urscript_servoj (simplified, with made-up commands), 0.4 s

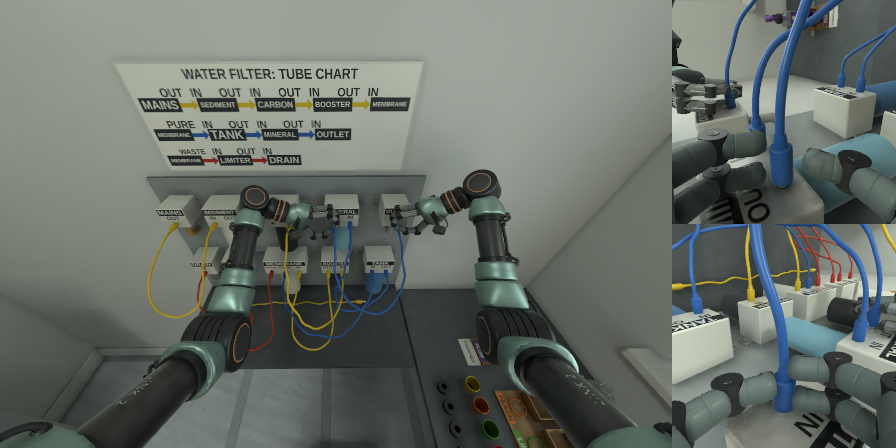R joints 44 15 77 63 -105 -73, 618 -174 426, 15 74 -66, -8 67 74, 6, tips 0 -12 130, 12 10 131, -12 11 132. L joints 42 -3 72 61 -96 -73, 615 1 425, 7 -90 -44, 9 45 -89, 22, tips 0 20 130, 12 -19 130, -12 -19 131. Torso joints 891. Base. Head 0 41. Camera 126 -2 862, 76 0 -65, 0 -100 0
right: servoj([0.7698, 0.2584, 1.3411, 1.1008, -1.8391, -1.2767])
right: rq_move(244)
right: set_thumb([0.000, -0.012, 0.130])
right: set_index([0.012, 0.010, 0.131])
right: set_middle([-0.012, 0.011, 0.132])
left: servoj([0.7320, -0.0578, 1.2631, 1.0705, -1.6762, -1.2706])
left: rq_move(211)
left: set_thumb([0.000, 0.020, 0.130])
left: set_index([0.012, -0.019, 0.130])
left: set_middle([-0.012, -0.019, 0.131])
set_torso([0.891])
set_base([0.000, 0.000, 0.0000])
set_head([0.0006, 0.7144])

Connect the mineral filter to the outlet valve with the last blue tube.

right: servoj([0.7929, 0.2489, 1.2890, 1.0804, -1.8291, -1.3009])
right: rq_move(255)
right: set_thumb([0.000, 0.011, 0.112])
right: set_index([0.012, -0.009, 0.118])
right: set_middle([-0.012, -0.011, 0.118])
left: servoj([0.7340, -0.0563, 1.2433, 1.0732, -1.6566, -1.2830])
left: rq_move(210)
left: set_thumb([0.000, 0.020, 0.129])
left: set_middle([-0.012, -0.020, 0.131])
set_base([0.000, 0.000, 0.0002])
set_head([0.0012, 0.7164])
